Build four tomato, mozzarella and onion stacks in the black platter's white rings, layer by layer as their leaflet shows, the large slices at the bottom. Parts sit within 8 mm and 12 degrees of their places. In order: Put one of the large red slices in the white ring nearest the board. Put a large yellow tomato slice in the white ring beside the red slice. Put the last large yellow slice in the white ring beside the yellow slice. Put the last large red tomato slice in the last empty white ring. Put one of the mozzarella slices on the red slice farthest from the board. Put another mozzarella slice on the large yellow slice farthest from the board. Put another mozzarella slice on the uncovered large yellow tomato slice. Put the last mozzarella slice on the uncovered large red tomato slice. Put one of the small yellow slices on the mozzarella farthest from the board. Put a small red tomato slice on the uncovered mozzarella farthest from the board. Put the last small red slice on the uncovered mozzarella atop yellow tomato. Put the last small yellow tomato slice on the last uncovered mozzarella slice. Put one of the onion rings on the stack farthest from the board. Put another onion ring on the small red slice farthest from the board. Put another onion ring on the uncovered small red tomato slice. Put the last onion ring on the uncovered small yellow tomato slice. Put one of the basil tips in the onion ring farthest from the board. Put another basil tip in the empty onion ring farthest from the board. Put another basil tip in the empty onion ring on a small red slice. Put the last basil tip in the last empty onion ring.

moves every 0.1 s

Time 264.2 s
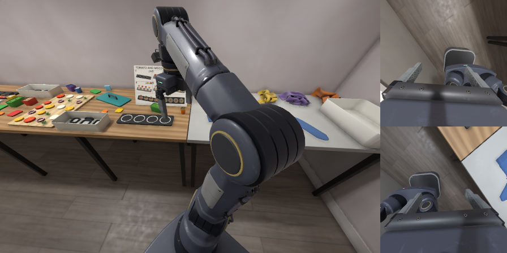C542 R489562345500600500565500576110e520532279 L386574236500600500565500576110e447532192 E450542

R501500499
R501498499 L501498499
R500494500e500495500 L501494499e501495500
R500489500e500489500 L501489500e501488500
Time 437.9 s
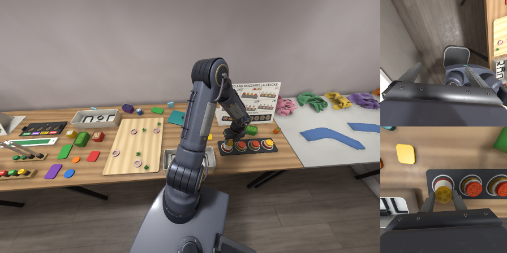C552 R562671352500600500599500514043e515551341 L390570200500600500535500594110e463529179 E430552

hold
hold
R499499499
hold
R499499499
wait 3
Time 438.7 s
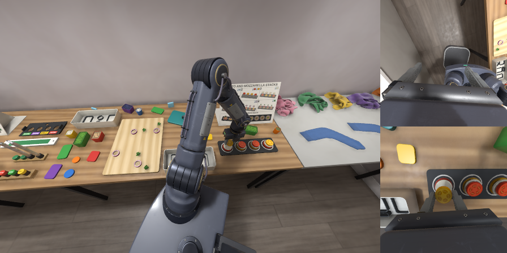C552 R562671352500600500599500514043e515551341 L390570200500600500535500594110e463529179 E430552

R500506499
R500513499
R500517499
R500517499
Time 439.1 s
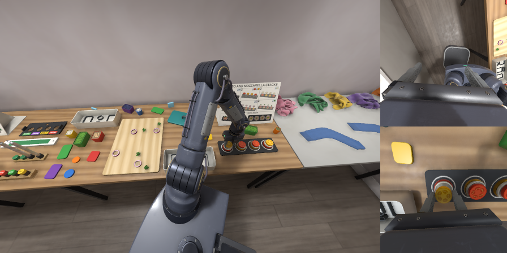C552 R562677352500600500599500514043e517554343 L390570200500600500535500594110e463529179 E430552

R500514499
R500507499500500500516
hold
R500500500
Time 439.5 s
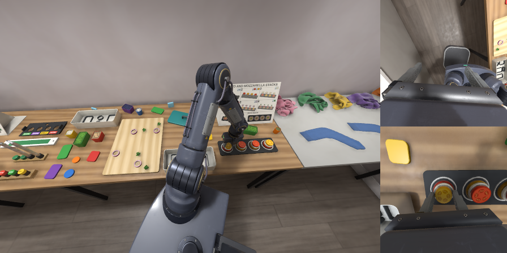C552 R562680352500600500599500514053e519557345 L390570200500600500535500594110e463529179 E430552

hold
hold
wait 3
R499490500
R496480502500500500496
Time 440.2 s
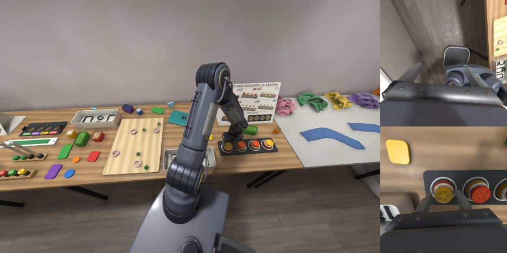C552 R562679352500600500599500514059e518556345 L390570200500600500535500594110e463529179 E430552

R487475508
R477474515
R467478521
R459483525
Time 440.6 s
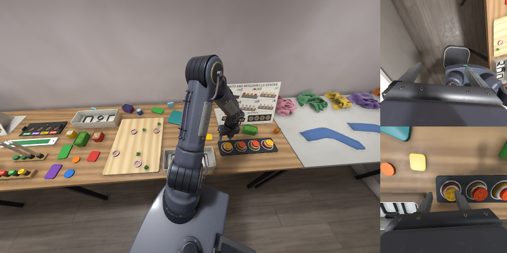C552 R553668358500600500599500514055e509548339 L390570200500600500535500594110e463529179 E430552

R454488526
R453491525
R453493524
R451494523
